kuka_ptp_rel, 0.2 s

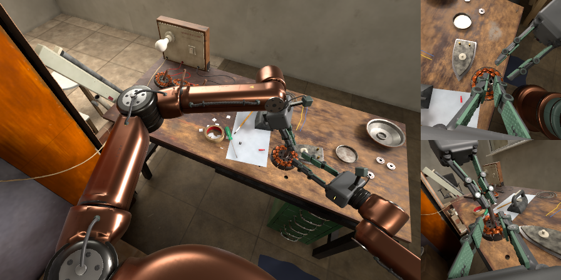R joints 51 74 -63 122 43 0 28, 641 -97 182, 48 84 -26, 87 -50 0, 38. L joints 91 44 -65 93 100 -69 -17, 674 -41 208, 3 -48 -88, -100 -9 1, 13. Torso joints 279. Camera 160 30 847, 52 25 -82, 43 -91 0

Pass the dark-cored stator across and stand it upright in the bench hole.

R: PTP_REL {A1 0.78, A2 -3.82, A3 0.03, A4 -2.16, A5 -0.48, A6 -1.89, A7 -0.28}
R: GRIP(34.5)
L: GRIP(0.2)
